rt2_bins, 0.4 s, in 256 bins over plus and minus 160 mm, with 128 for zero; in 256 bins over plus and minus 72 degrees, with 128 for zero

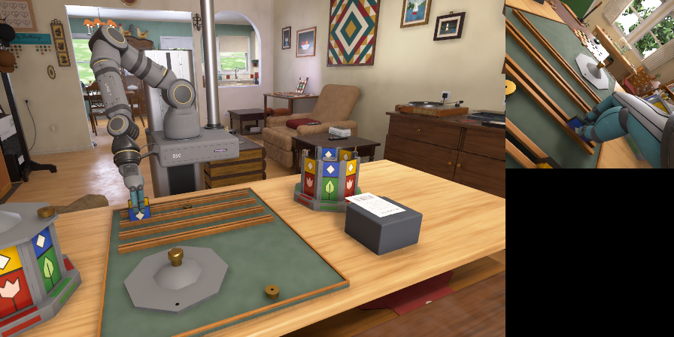R 436 -185 49, 0 0 -100, 100 -2 0, 1, tips 13 31 105, 18 44 106, 4 45 105. Base. Camera 1183 -181 381, -88 36 -32, 39 92 -2

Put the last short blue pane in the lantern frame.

0 128 128 135 128 128 128 255 128 129 127 128 128 128 128 128 128 128 128 128
